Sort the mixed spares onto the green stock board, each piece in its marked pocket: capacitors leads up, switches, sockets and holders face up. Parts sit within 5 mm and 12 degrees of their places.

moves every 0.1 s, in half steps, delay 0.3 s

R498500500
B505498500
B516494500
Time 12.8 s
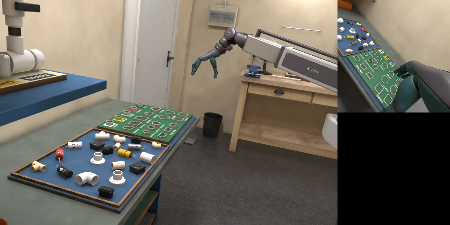C518 R548559616500600500400500505093t515490622i521603619m504605623r487605619l472601598e592513601

B531490500
B544486500
B551483501
B551482501
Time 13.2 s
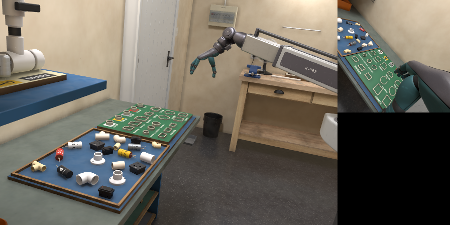C518 R544558618500600500400500505093t515490622i521603619m504605623r487605619l472601598e590513602

R504498499 B546484500
B535488500
B520494500
hold
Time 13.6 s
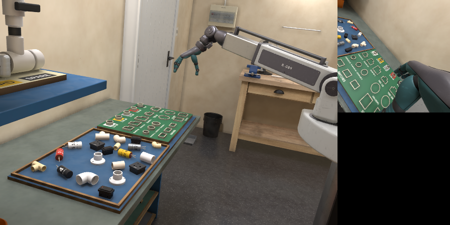C518 R523559626500600500400500505093t515490622i521603619m504605623r487605619l472601598e570513610

hold
hold
hold
hold
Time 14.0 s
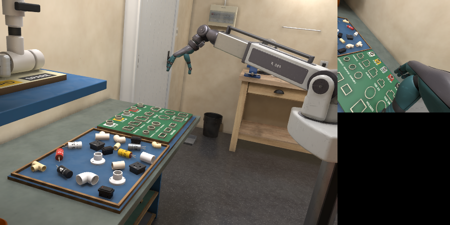C518 R516559628500600500400500505093t515490622i521603619m504605623r487605619l472601598e561513613

hold
hold
hold
Ri499500500m500493501r500498501
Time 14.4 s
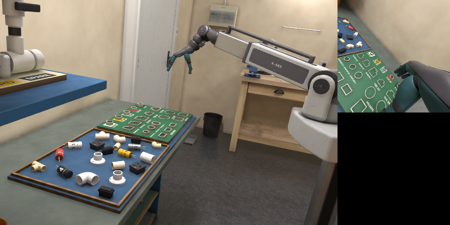C518 R516559628500600500400500505093t515490622i521603619m504605623r487605619l472601598e561513613

Ri497500500m500469498r500479503l501492504
Ri495500500m501450485r500454495l502470507
Rm502447472r503436471l507443493
Ri497500500m502464472r504451461l509443472
Rm501483482r503474465
Rm501494492
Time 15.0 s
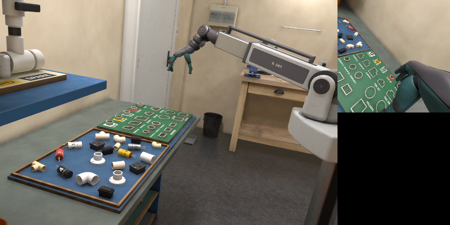C518 R516559628500600500400500505084t515490622i518603619m504574621r487583623l472591603e561513613

Rm500497493
R497502495t500502500i500498501m500498494r500499496l502498494
R492504479t500506500i500495502l502499495
R485510458500502500500t500509500i500492502
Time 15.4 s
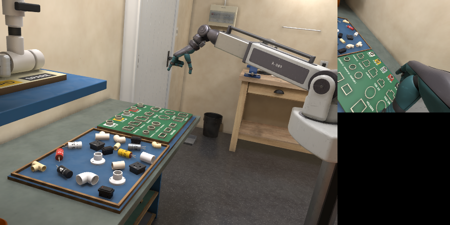C518 R516559628500600500400500505066t515490622i515603619m506539593r491533583l480535578e561513613

R478518431t500510500i500491502
R474526409500504500500t500511500i500491502
R469532394500504500500t500511500
R465534387500504500500t500505500i500495501
